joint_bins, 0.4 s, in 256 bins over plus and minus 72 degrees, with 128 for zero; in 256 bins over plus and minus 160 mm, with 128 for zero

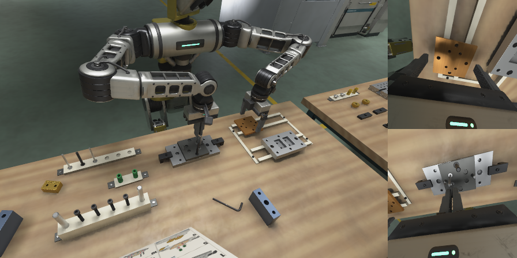R joints 96 28 -99 115 -88 83 -93, 360 -63 92, 0 0 -100, -2 -100 0, 4. L joints 88 59 -99 128 82 -82 -22, 338 206 49, 0 0 -100, 100 -3 0, 110. Torso joints 409. Base. Camera 813 -338 627, -62 35 -70, 42 90 8

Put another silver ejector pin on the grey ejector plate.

128 128 128 128 128 128 128 45 128 128 128 128 128 128 128 255 128 128 128 128
